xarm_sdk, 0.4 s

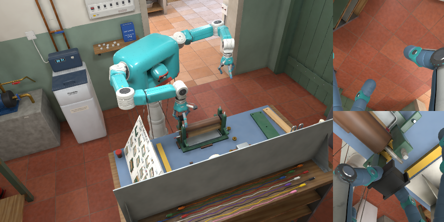R 464 -169 256, 0 -1 -100, -45 -89 1, 22, tips 0 -17 121, 76 0 122, 0 18 122, -76 0 122. L 399 373 262, 1 0 -100, -55 -83 0, 52, tips 0 33 123, 92 0 112, 0 -33 123, -95 0 110. Base. Camera 1216 -932 1292, -56 48 -67, 71 70 -8
right.set_servo_cartesian([464.2, -169.4, 255.7, 179.5, 0.0, -27.1])
right.set_gripper_position(150)
right.move_thumb(0.0, -17.3, 120.9)
right.move_index(76.0, 0.0, 121.9)
right.move_middle(0.0, 18.4, 121.6)
right.move_ring(-75.9, 0.0, 121.9)
left.set_servo_cartesian([399.2, 372.6, 262.4, -179.8, -0.2, -33.6])
left.set_gripper_position(351)
left.move_thumb(0.0, 32.8, 123.1)
left.move_index(92.2, 0.0, 112.0)
left.move_middle(0.0, -32.7, 123.3)
left.move_ring(-95.2, 0.0, 109.5)
base.move(0.0, 0.0, 0.0)

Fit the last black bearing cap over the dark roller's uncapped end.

right.set_servo_cartesian([465.6, -170.0, 229.2, 180.0, 1.5, -28.0])
right.set_gripper_position(52)
right.move_thumb(0.0, 11.5, 100.1)
right.move_index(75.9, 0.0, 121.9)
right.move_middle(0.0, -21.6, 86.8)
right.move_ring(-75.8, 0.0, 122.0)
left.set_servo_cartesian([399.3, 372.7, 262.3, -179.8, -0.3, -33.6])
left.move_index(96.1, 0.0, 108.2)
left.move_middle(0.0, -33.2, 123.0)
left.move_ring(-96.6, 0.0, 108.1)
base.move(0.3, 0.0, 0.0)
